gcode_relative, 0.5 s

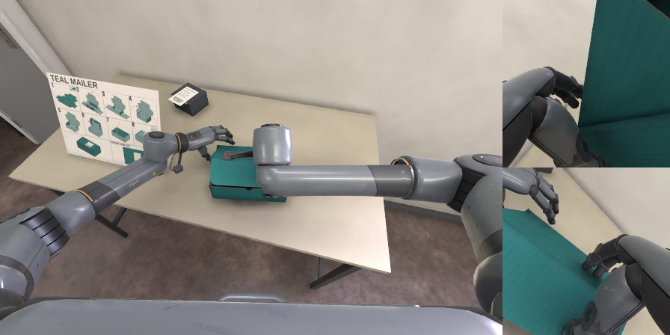R 487 -23 980, -5 -1 -100, 100 -4 -5, 75, tips 17 1 124, 28 92 125, 6 93 124, -17 93 121. L 623 123 882, 26 -42 -87, -46 74 -49, 86, tips 17 5 123, 28 -96 125, 6 -98 125, -17 -98 121. Base. Head 1 55. Camera 122 1 1491, 57 1 -82, 2 -100 0

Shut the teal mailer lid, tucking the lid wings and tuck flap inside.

T1 G91 G1 X0.0 Y0.0 Z0.0 A0.0 B0.0 C0.0 S74.9
T1 M100 (index) -0.1 1.4 -0.1
T2 G91 G1 X-1.7 Y-0.1 Z-2.5 A0.0 B0.0 C0.0 S85.8
T2 M100 (index) -0.3 -1.4 0.8
